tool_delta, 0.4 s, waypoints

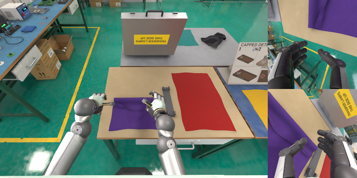R 104 607 405, -11 48 87, 55 -70 46, 30, tips 0 -24 145, 23 23 147, 0 23 147, -23 23 147. L -189 612 381, 0 80 60, 0 60 -80, 30, tips 0 25 145, 23 -23 146, 0 -23 147, -23 -23 146. Base. Head 0 52. Camera 1523, 0 78 62, 100 0 0

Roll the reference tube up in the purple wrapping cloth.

R543494548496524546501t500501500i500500500m500500500r500500500 L459496492488500500499t500500500i500501500m500500500r500500500 B500500500
